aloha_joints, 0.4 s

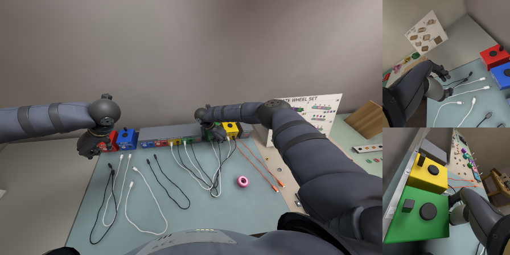R joints 78 17 -116 65 -99 95 -15, 540 -220 47, 0 -1 -100, -37 -93 1, 4, tips 10 39 123, 25 57 127, 6 60 126, -10 43 56, -22 42 51. L joints 99 51 -108 122 -100 114 -10, 415 300 246, 6 1 -100, 17 -99 0, 24, tips 15 -27 124, 23 -66 125, 6 -67 125, -10 -40 66, -21 -39 60. Torso joints 773. Base. Head -7 50. Camera 119 -10 681, 64 -8 -76, -12 -99 0
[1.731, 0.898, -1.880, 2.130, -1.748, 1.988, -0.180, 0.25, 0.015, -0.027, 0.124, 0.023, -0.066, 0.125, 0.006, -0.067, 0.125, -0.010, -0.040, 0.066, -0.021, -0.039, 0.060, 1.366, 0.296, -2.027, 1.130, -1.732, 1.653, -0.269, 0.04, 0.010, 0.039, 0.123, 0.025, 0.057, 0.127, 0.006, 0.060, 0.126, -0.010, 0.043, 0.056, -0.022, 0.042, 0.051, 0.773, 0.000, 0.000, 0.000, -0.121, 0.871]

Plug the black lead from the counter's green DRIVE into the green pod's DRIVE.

[1.730, 0.898, -1.880, 2.130, -1.748, 1.988, -0.181, 0.26, 0.015, -0.027, 0.124, 0.024, -0.067, 0.125, 0.006, -0.067, 0.125, -0.010, -0.040, 0.066, -0.021, -0.038, 0.060, 1.353, 0.247, -2.012, 1.005, -1.718, 1.655, -0.321, 0.00, 0.017, 0.054, 0.118, 0.022, 0.043, 0.122, 0.006, 0.048, 0.122, -0.011, 0.043, 0.056, -0.021, 0.042, 0.051, 0.773, 0.000, 0.000, 0.000, -0.121, 0.872]
